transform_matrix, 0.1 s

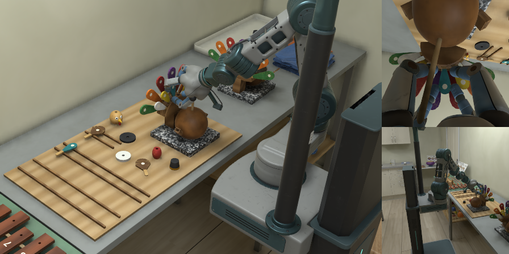R 496 -65 185, 77 -9 -63, 43 80 41, 43, tips 0 -33 157, 26 0 159, 0 28 157, -31 0 157. Base. Camera -515 1151 1114, 51 -66 -56, -76 -64 6
matrix: -0.473 0.430 0.769 0.496 0.589 0.804 -0.087 -0.065 -0.655 0.411 -0.634 0.185; gripper: 0.043; thumb: 0.000 -0.033 0.157; index: 0.026 0.000 0.159; middle: 0.000 0.028 0.157; ring: -0.031 0.000 0.157
base: 0.000 0.000 0.000

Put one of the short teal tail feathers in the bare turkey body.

matrix: -0.475 0.431 0.767 0.497 0.593 0.801 -0.083 -0.065 -0.650 0.416 -0.636 0.184; gripper: 0.042; thumb: 0.000 -0.035 0.157; middle: 0.000 0.029 0.157; ring: -0.033 0.000 0.157
